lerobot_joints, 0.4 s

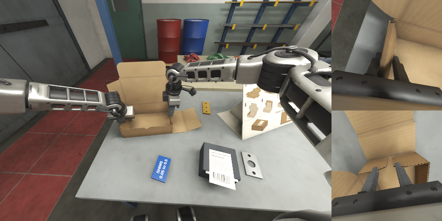R joints 93 22 -108 78 -85 70 -34, 525 -93 83, 7 5 -100, -100 3 -7, 41. L joints 95 27 -124 90 -112 50 -105, 544 140 28, 40 0 -92, -2 -100 -1, 30. Torso joints 401. Base. Head -8 44. Camera 120 -11 478, 71 -10 -69, -14 -99 0
{"right_j1.pos": 93.4, "right_j2.pos": 22.4, "right_j3.pos": -108.0, "right_j4.pos": 77.9, "right_j5.pos": -84.8, "right_j6.pos": 69.6, "right_j7.pos": -33.7, "right_grip.pos": 37, "left_j1.pos": 94.9, "left_j2.pos": 27.4, "left_j3.pos": -123.8, "left_j4.pos": 90.4, "left_j5.pos": -112.3, "left_j6.pos": 49.6, "left_j7.pos": -105.1, "left_grip.pos": 27, "t1.pos": 401.1, "forward.pos": 0.0, "left.pos": 0.0, "turn_left.pos": 0.0, "pan.pos": -8.0, "tilt.pos": 43.9}

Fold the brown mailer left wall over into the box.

{"right_j1.pos": 92.4, "right_j2.pos": 22.0, "right_j3.pos": -108.6, "right_j4.pos": 77.2, "right_j5.pos": -84.9, "right_j6.pos": 69.3, "right_j7.pos": -34.0, "right_grip.pos": 38, "left_j1.pos": 95.5, "left_j2.pos": 29.0, "left_j3.pos": -123.9, "left_j4.pos": 91.1, "left_j5.pos": -112.6, "left_j6.pos": 49.1, "left_j7.pos": -105.7, "left_grip.pos": 0, "t1.pos": 400.5, "forward.pos": 0.0, "left.pos": -0.1, "turn_left.pos": 0.0, "pan.pos": -8.0, "tilt.pos": 43.8}
